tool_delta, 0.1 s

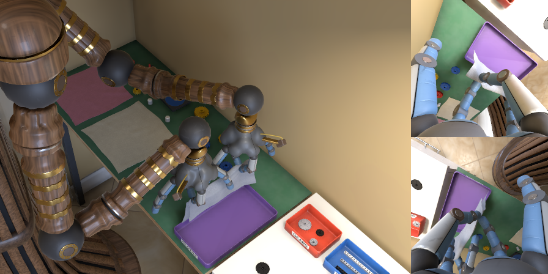R 2 1326 928, 0 100 0, -38 0 93, 0, tips 0 -9 176, 116 0 177, 0 10 176, -116 0 177. L 142 1327 1049, -1 100 0, 49 1 -87, 0, tips 0 12 176, 116 0 177, 0 -7 174, -116 0 177. Base. Camera 2297, 2 75 66, 100 -3 0

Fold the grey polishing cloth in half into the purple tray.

R490476500500500500500t500515489i500500500m500475482r500500500 L507525500499500500500t500493496i500500500m500509495r500500500 B500500500
